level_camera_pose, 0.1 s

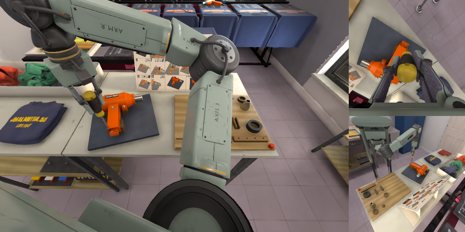R -251 300 304, -2 100 -1, -69 -2 -72, 30. Base. Head 20 50. Camera 536, 0 77 64, 100 0 0
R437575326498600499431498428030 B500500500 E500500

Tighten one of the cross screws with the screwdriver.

R438575326499600499431498428022
